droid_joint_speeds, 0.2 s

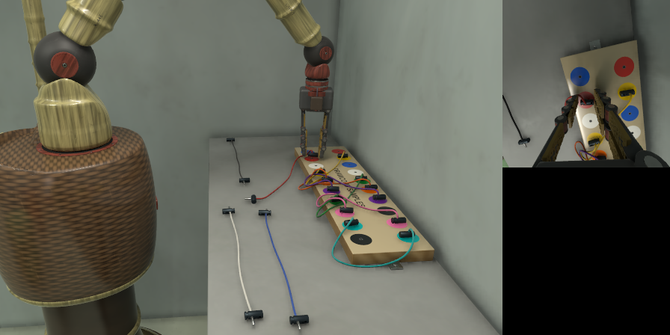R joints 2 35 17 87 1 40 114, 666 -23 55, 0 1 -100, 89 -45 -1, 34. Torso joints 207. Base. Camera 56 -1056 475, 35 86 -37, 93 -37 0

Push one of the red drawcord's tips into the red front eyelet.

[-0.02, -0.06, -0.03, 0.01, 0.00, 0.08, 0.03, 0.68, 0.000, 0.000, 0.000, 0.00]
